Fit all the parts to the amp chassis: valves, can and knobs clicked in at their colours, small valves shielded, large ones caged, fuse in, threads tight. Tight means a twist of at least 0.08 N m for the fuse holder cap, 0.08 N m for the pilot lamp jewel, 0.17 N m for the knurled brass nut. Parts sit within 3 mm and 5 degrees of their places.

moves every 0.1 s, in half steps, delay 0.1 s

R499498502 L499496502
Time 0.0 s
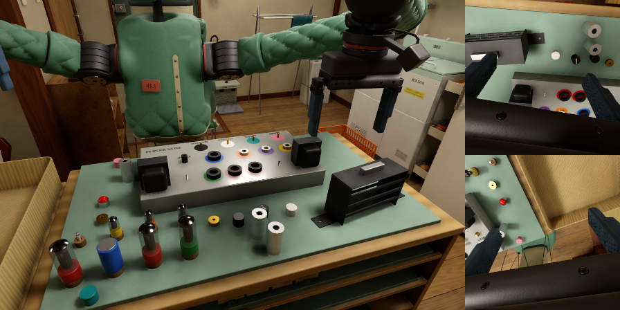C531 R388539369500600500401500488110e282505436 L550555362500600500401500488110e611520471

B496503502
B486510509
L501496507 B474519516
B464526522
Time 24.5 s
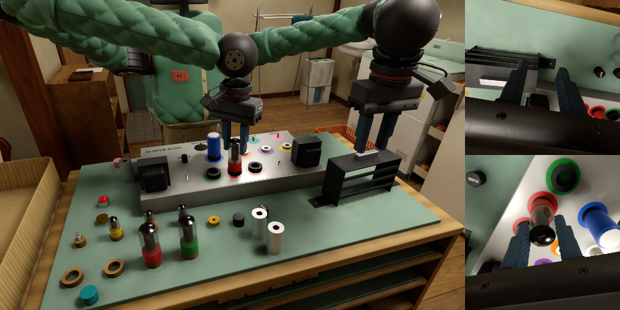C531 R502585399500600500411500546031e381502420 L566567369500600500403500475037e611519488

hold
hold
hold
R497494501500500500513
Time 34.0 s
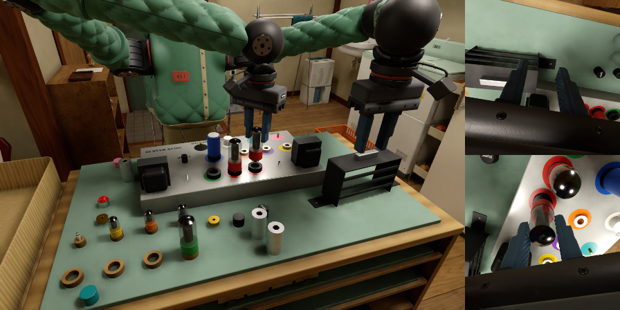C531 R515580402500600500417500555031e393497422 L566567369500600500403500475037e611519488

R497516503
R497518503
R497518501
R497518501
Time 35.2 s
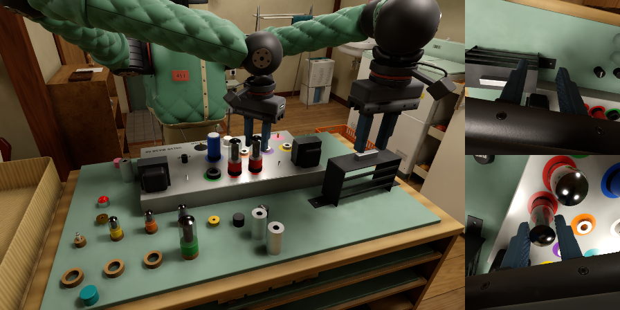C531 R515585402500600500417500555031e394500421 L566567369500600500403500475037e611519487

R496492500
hold
hold
hold
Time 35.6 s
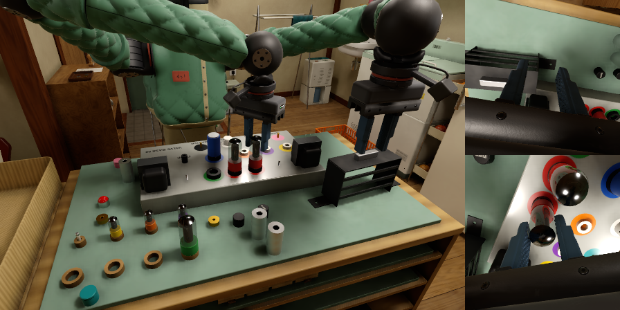C531 R515585402500600500417500555031e393499421 L566567368500600500403500475037e611519488

R497492501500500500513
R497494501
R497496501
R497496501
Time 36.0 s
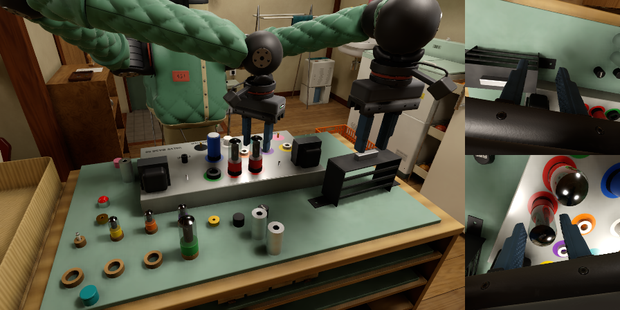C531 R515585402500600500417500555044e393499421 L566567369500600500403500475037e611519488

R497482501
R497462501e507494503
R491442494e501488507
R483432483e493492506
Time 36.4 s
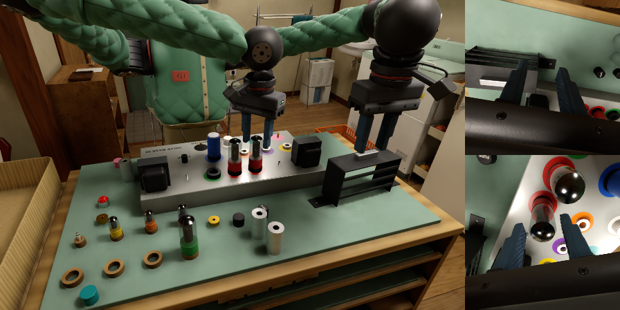C531 R515581402500600500417500555044e392497422 L566567368500600500403500475037e611519488

R470442458e485502500
R457458435500500500504e479512494
R446474420e475522488
R445488417e478530485
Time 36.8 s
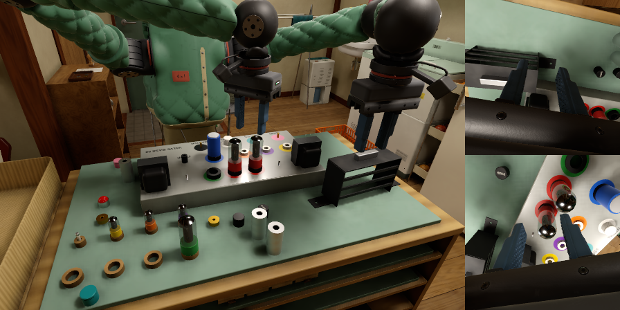C531 R509569393500600500417500555044e387495424 L566567369500600500403500475037e611519488

R447498418e483532484
R445502417e484534485
R443506417e487536484
R442512419e492540482
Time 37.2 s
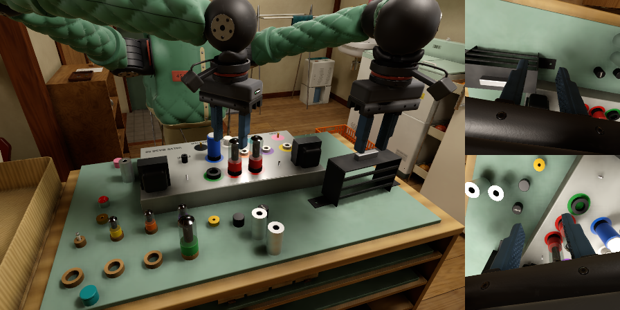C531 R498569374500600500417500555048e380499422 L566567369500600500403500475037e611519488

R446516420e497540481
R446524420e500544478
R451536429e504546478
R458546438e507548477
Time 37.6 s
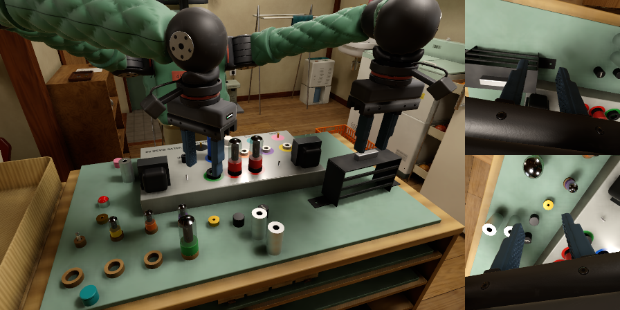C531 R486573356500600500417500555048e376505420 L566567369500600500403500475037e611519488

R471546458e510542480
R482542480
R491532494
R496524500
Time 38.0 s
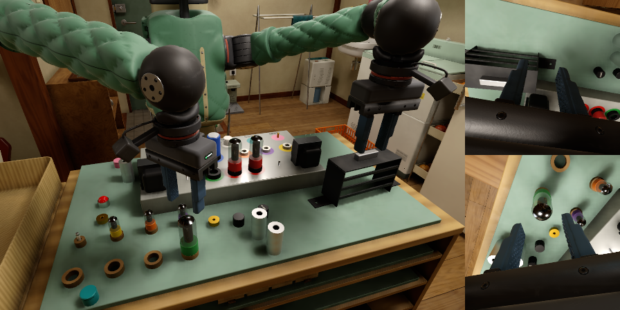C531 R480583346500600500417500555048e374512417 L566567369500600500403500475037e611519488

R499512502
hold
hold
hold
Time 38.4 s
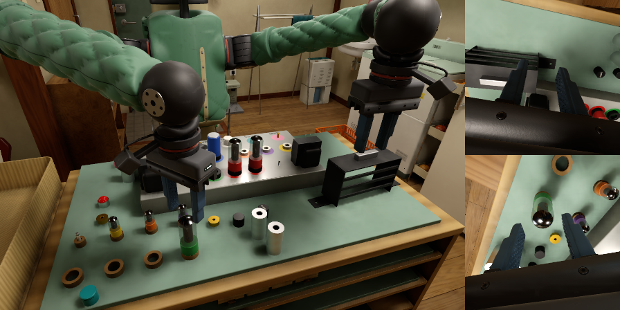C531 R480587346500600500417500555048e374513416 L566567369500600500403500475037e611519488

R497508503
R499522504
R499532504
R497534501
R497532501
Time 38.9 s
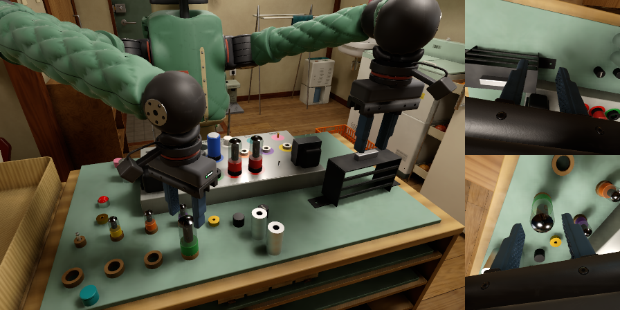C531 R480592346500600500417500555048e374516415 L566567369500600500403500475037e611519488

R497528501
R497514501
hold
R499496504
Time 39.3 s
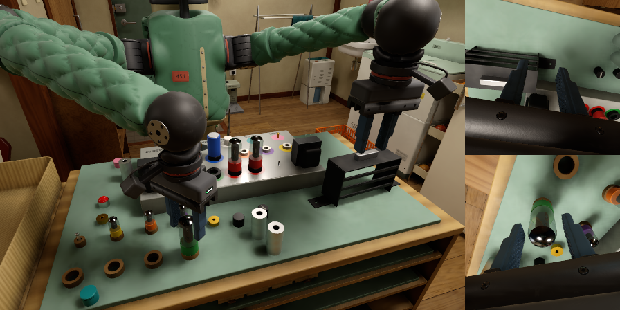C531 R479598346500600500417500555048e374519414 L566567369500600500403500475037e611519488

R499496504501500498471e517510494
hold
hold
hold
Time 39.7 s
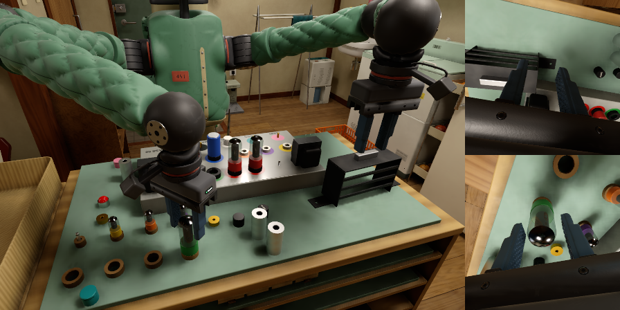C531 R480598346500600500417500555036e374518415 L566567369500600500403500475037e611519488

hold
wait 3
R497488501
R497478501
R499468504
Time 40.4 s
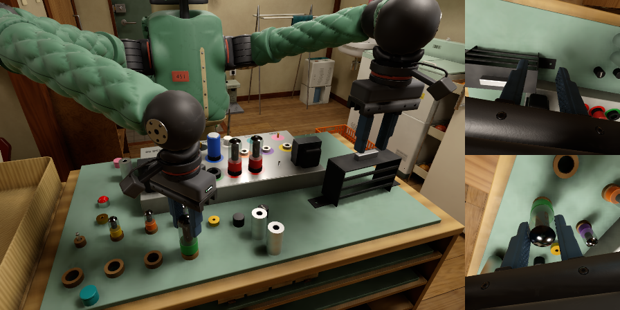C531 R479597346500600500417500555031e374518415 L566567369500600500403500475037e611519488

R499460508
R503444525
R506436543
R511436565e502468512
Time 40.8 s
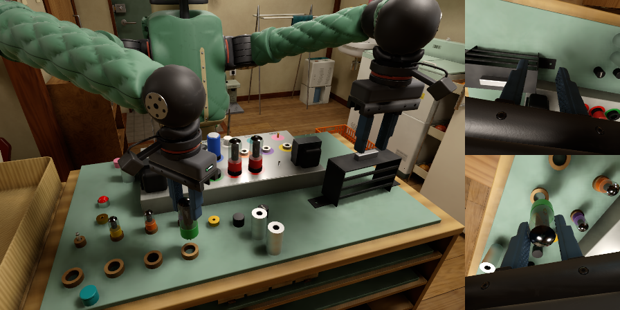C531 R480587349501600500417500555031e373514416 L566567369500600500403500475037e611519488

R513446581e501468513
R515454590e499474513
R515464592e499482508
R517470593e499482508
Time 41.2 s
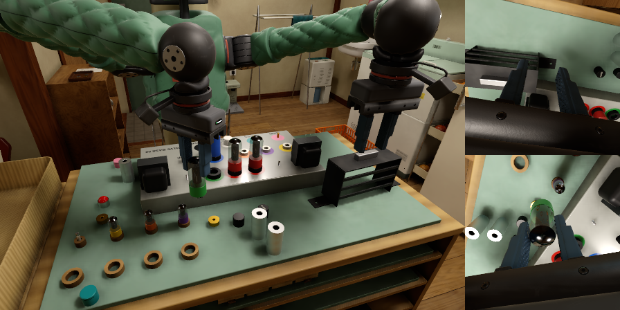C531 R483577365500600499417501555031e369505421 L566567369500600500403500475037e611519488

R516476595e501484507
R516482595e504486506
R514488588e507490505
R512504567e510500497
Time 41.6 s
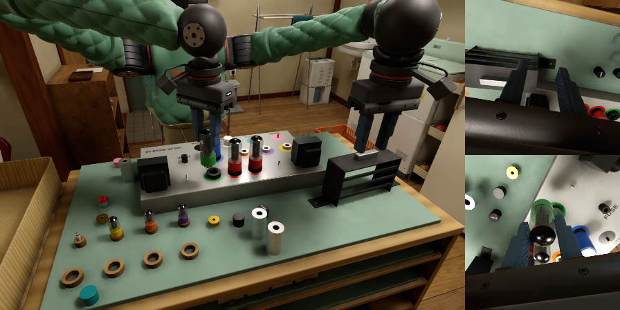C531 R487572387500600499417501555031e367498425 L566567369500600500403500475037e611519488

R506516543e512510492
R501520520e511516489
R499520508e509518489
R497510501
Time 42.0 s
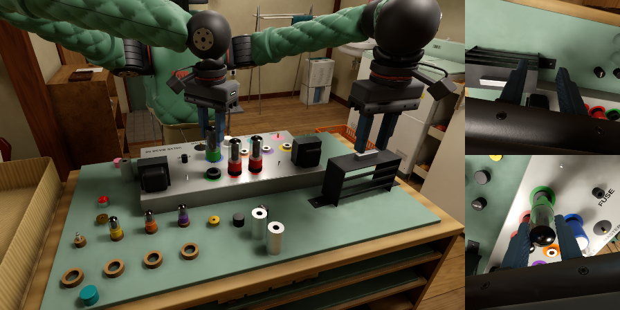C531 R489576395500600500417500555031e367497425 L566567369500600500403500475037e611519488

hold
hold
hold
R497502501
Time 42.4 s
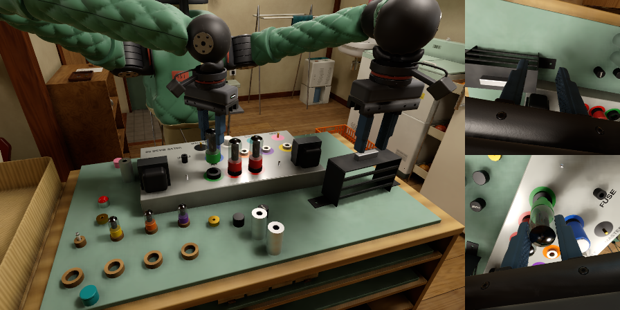C531 R489577395500600500417500555031e367498425 L566567369500600500403500475037e611519488

R499506502
R499512504
R497514503
R497516501
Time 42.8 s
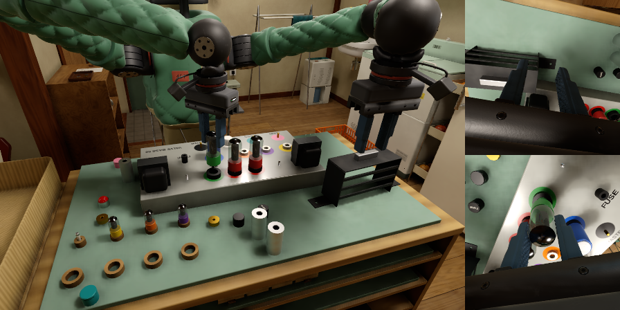C531 R489580395500600500417500555031e368499424 L566567369500600500403500475037e611519488

R497514501
R497514501
R497514501
R499516504
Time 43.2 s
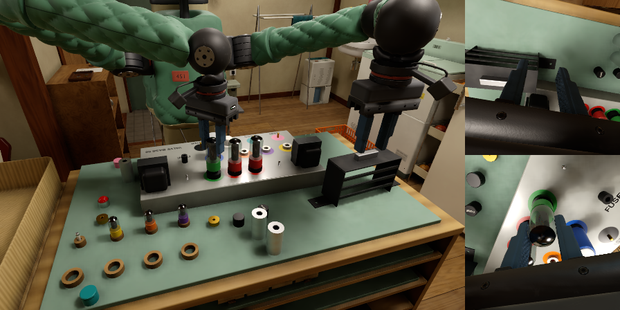C531 R489583395500600500417500555031e368501423 L566567369500600500403500475037e611519488

R499518504
R497520501e515514489
R497526501
R497526501
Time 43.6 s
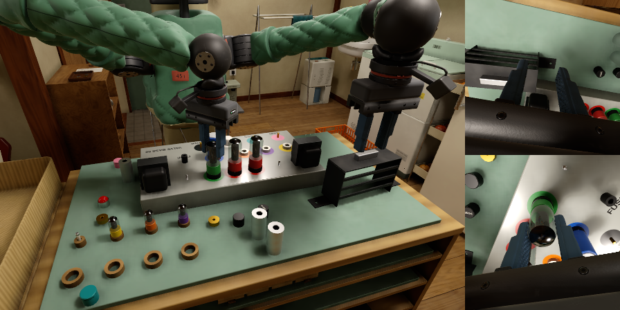C531 R489585395500600500417500555031e368501423 L566567369500600500403500475037e611519488

hold
hold
hold
R497510503
R497496503
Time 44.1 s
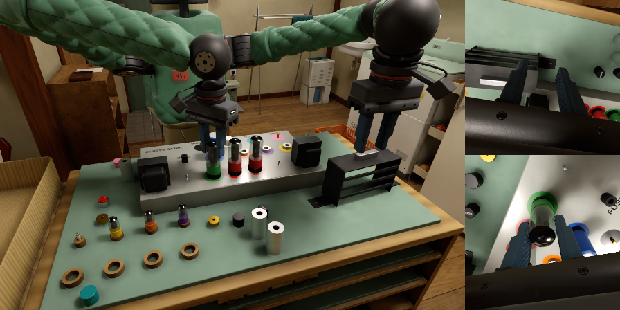C531 R489585395500600500417500555031e369501423 L566567369500600500403500475037e611519488

R497492503500500500500
hold
hold
hold
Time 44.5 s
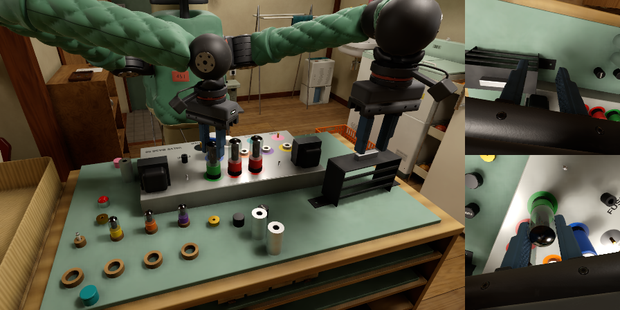C531 R489585395500600500417500555031e368501423 L566567368500600500403500475037e611519488

R499494504500500500513
hold
R497496503
R497496501
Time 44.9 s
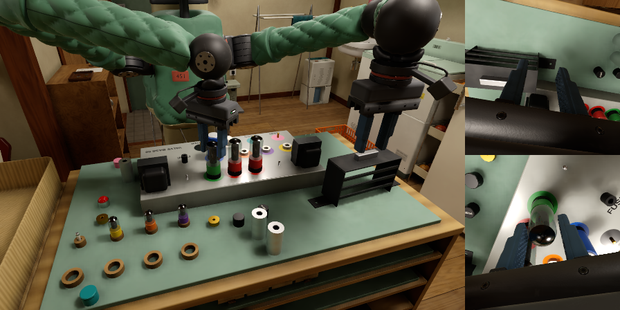C531 R489585395500600500417500555044e368501423 L566567369500600500403500475037e611519488

R497484501
R497464501
R493440497e504488506
R484428491e498484510
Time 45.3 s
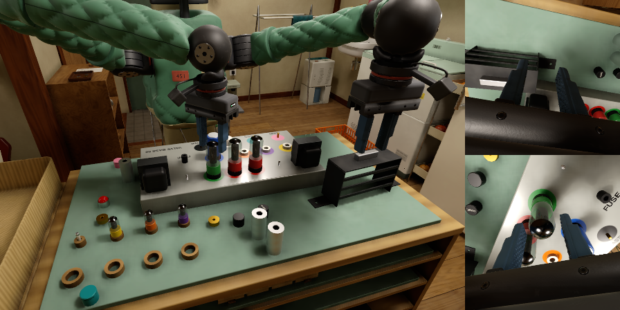C531 R489580395500600500417500555044e368500424 L566567369500600500403500475037e611519488

R463436474e482494508
R444460458500500500492e468510504
R428488448e460524499
R424508443e459532494
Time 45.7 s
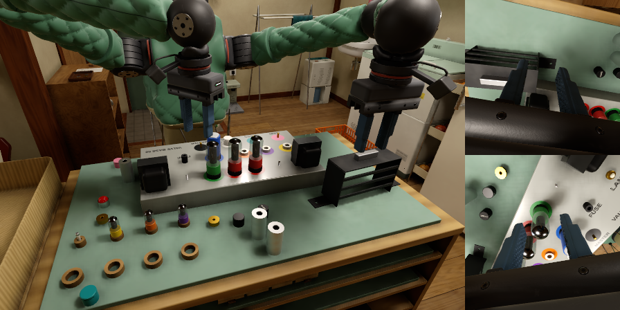C531 R480569388500600500417500555043e361496427 L566567369500600500403500475037e611519488

R421520440e459536494
R424528443e464538494
R425530444e466540493
R425532444e468540494
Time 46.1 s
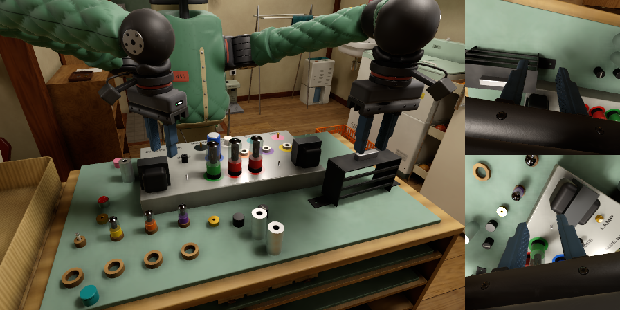C531 R463574375500600500417500555036e350502428 L566567369500600500403500475037e611519488

R427540447e473540493
R430544448
R434546450
R444550458
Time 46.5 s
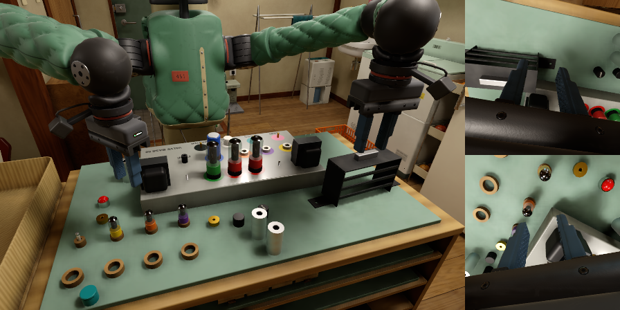C531 R448584362500600500417500555036e341510429 L566567369500600500403500475037e611519488

R460548471
R478540485e505524487
R491530496
R497520501
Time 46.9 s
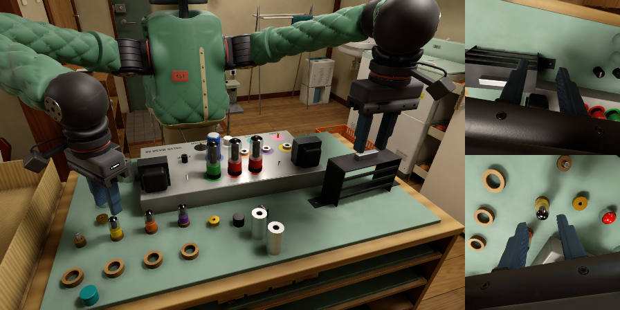C531 R440594356500600500417500555036e337516428 L566567368500600500403500475037e611519488

R501510503
hold
hold
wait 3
R503498503
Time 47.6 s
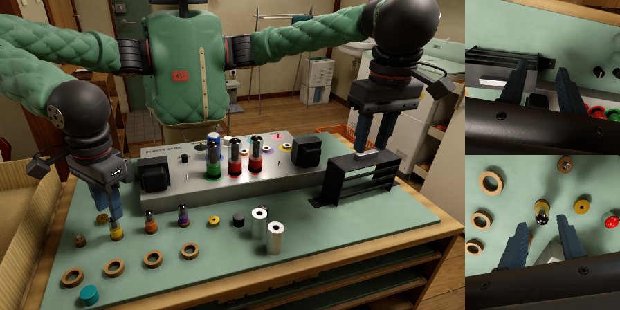C531 R440597357500600500417500555036e336517427 L566567369500600500403500475037e611519488

hold
hold
hold
R499514502
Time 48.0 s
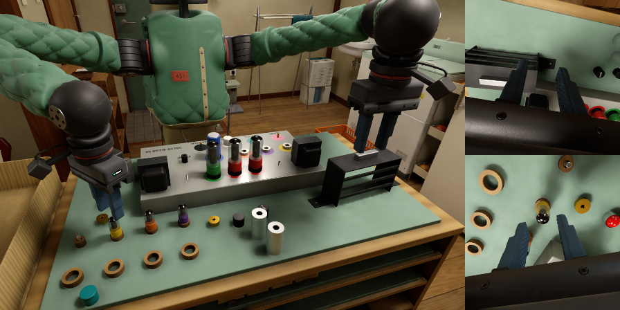C531 R440597357500600500417500555036e337517427 L566567369500600500403500475037e611519488

R497534501498500499500
R497542501
R499538502
R501520503
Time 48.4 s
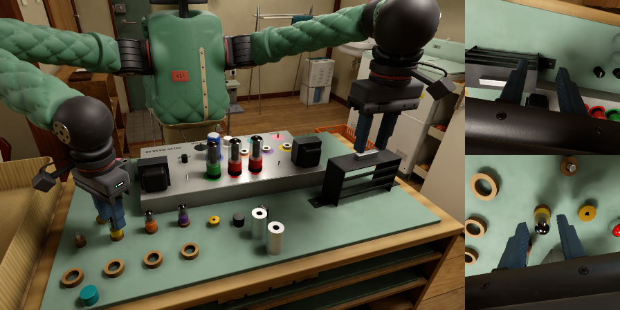C531 R440604356500600499417501555036e336520426 L566567369500600500403500475037e611519488

R499504504
hold
R501496503500500500472
Re519502490
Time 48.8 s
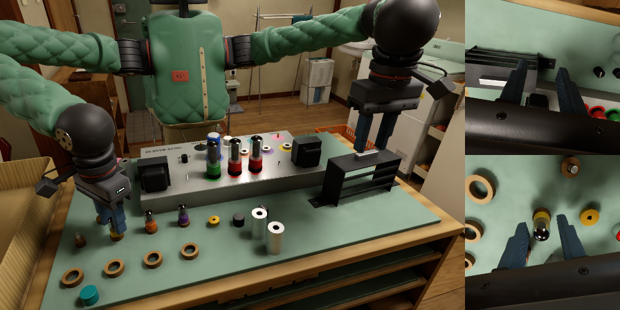C531 R440606357500600499417501555036e336522426 L566567369500600500403500475037e611519488

hold
R499496502
hold
hold
hold
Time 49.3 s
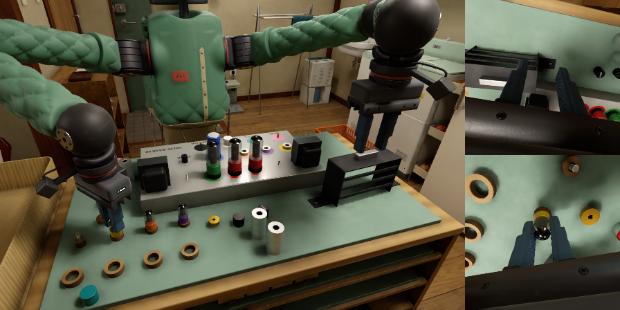C531 R440606357500600499417501555019e337521426 L566567369500600500403500475037e611519488

hold
R499488502
R499474502
R501454503
R505436504
